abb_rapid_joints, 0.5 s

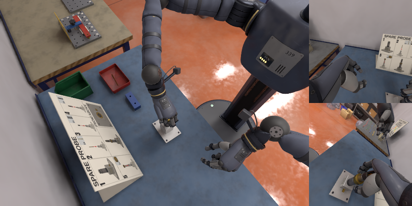R joints 101 49 -116 100 122 -42 -47, 509 -148 959, 0 -1 -100, 16 99 -1, 37, tips 15 21 124, 23 72 125, 7 73 125, -10 41 66, -22 39 59. L joints 81 46 -84 126 -142 73 -57, 535 67 1054, 24 -56 -79, -92 -40 0, 13, tips 15 -27 124, 15 -67 126, 7 -43 74, -10 -40 66, -21 -39 60. Torso joints 717. Base. Camera 768 80 1723, -30 -37 -88, -76 65 -1
T_ROB_R: MoveAbsJ [101.0,48.7,-116.1,100.2,121.7,-42.2,-47.4], vmax, fine, tool0;
T_ROB_R: g_MoveTo 36.8;
T_ROB_R: Set_thumb [14.8,20.7,124.4];
T_ROB_R: Set_index [23.1,72.5,125.4];
T_ROB_R: Set_middle [6.5,72.5,125.4];
T_ROB_R: Set_ring [-9.9,40.6,65.9];
T_ROB_R: Set_little [-21.7,39.3,59.1];
T_ROB_L: MoveAbsJ [81.4,45.7,-84.1,126.0,-142.0,72.5,-57.2], vmax, fine, tool0;
T_ROB_L: g_MoveTo 13.0;
T_ROB_L: Set_thumb [15.2,-27.0,124.3];
T_ROB_L: Set_index [15.5,-66.8,125.9];
T_ROB_L: Set_middle [6.6,-43.2,74.4];
T_ROB_L: Set_ring [-9.8,-40.0,66.3];
T_ROB_L: Set_little [-21.1,-38.9,59.8];
Set_torso [717.4];
Set_base [0.0,0.0,0.0];

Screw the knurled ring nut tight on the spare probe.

T_ROB_R: MoveAbsJ [92.1,32.9,-105.8,75.0,132.4,-84.1,-105.2], vmax, fine, tool0;
T_ROB_R: g_MoveTo 37.2;
T_ROB_R: Set_thumb [15.0,20.3,124.4];
T_ROB_R: Set_middle [6.5,72.3,125.4];
T_ROB_R: Set_ring [-10.0,40.6,65.5];
T_ROB_R: Set_little [-21.5,39.3,59.1];
T_ROB_L: MoveAbsJ [81.1,45.7,-84.3,126.0,-142.5,72.3,-57.0], vmax, fine, tool0;
T_ROB_L: g_MoveTo 13.2;
T_ROB_L: Set_thumb [14.6,-27.6,124.3];
T_ROB_L: Set_index [15.3,-66.6,125.9];
T_ROB_L: Set_middle [6.6,-43.2,74.5];
T_ROB_L: Set_ring [-9.9,-40.1,65.6];
T_ROB_L: Set_little [-20.8,-38.8,59.8];
Set_torso [720.4];
Set_base [0.1,0.0,0.0];
